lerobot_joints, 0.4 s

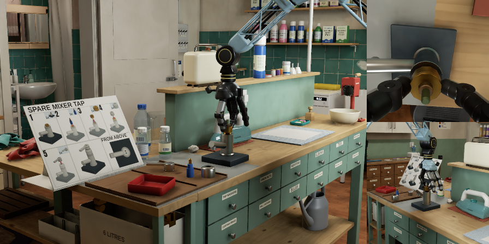R joints -22 40 -3 93 2 47 103, 732 246 148, -1 -1 -100, 10 -100 1, 34, tips 0 -33 175, 30 99 175, 0 25 178, -30 99 175. Torso joints 570. Camera -391 1740 482, 66 -73 -17, -74 -67 0
{"j1.pos": -22.3, "j2.pos": 39.6, "j3.pos": -3.0, "j4.pos": 93.5, "j5.pos": 2.2, "j6.pos": 47.4, "j7.pos": 103.0, "grip.pos": 23, "thumb_x.pos": 0.0, "thumb_y.pos": -32.9, "thumb_z.pos": 175.4, "index_x.pos": 30.3, "index_y.pos": 98.6, "index_z.pos": 174.6, "middle_x.pos": 0.0, "middle_y.pos": 24.8, "middle_z.pos": 177.5, "ring_x.pos": -30.3, "ring_y.pos": 98.7, "ring_z.pos": 174.7, "t1.pos": 570.2}

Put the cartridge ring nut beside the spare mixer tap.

{"j1.pos": -14.7, "j2.pos": 39.6, "j3.pos": 7.8, "j4.pos": 93.6, "j5.pos": -6.9, "j6.pos": 47.3, "j7.pos": 64.6, "grip.pos": 13, "thumb_x.pos": 0.0, "thumb_y.pos": -11.7, "thumb_z.pos": 168.6, "index_x.pos": 30.3, "index_y.pos": 94.8, "index_z.pos": 175.7, "middle_x.pos": 0.0, "middle_y.pos": -6.1, "middle_z.pos": 164.7, "ring_x.pos": -30.3, "ring_y.pos": 95.6, "ring_z.pos": 175.9, "t1.pos": 570.2}
